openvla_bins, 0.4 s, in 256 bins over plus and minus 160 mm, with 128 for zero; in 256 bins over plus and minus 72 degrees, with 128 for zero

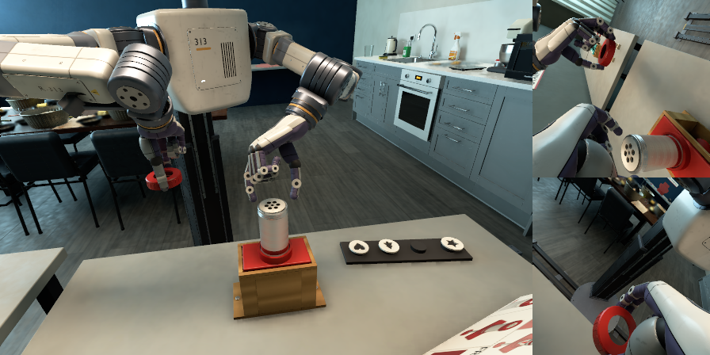R -207 -4 560, 6 89 46, -30 -42 86, 61, tips 15 8 124, 24 84 126, 7 84 125, -10 43 56, -22 41 51. L 13 29 502, 7 100 1, 100 -7 0, 39, tips 15 -10 124, 15 -84 125, 6 -43 74, -10 -40 65, -22 -39 59. Base. Camera 509, -6 -89 -46

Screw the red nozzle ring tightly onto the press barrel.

178 124 106 127 105 117 121 128 128 128 128 128 128 128 128 128 128 128 128 128 128 128 152 77 158 128 128 128 103 128 128 128 128 128 128 128 128 128 128 128 128 128 128 128 128 128 128
